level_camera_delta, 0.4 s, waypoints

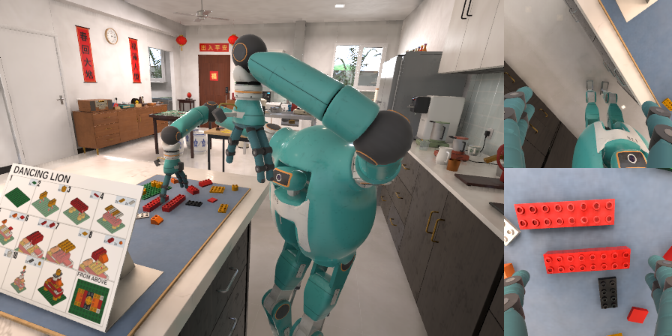R -300 435 984, -1 100 1, 29 -1 96, 126, tips 0 -79 143, 12 78 144, -12 77 144. L -7 180 573, 0 100 0, -57 0 82, 126, tips 0 75 145, 12 -74 147, -12 -74 147. Base. Camera 502, 1 31 95, 100 -4 0

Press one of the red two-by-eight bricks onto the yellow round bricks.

R500507500500499500500t500500500i500500500m500501500 B500500500
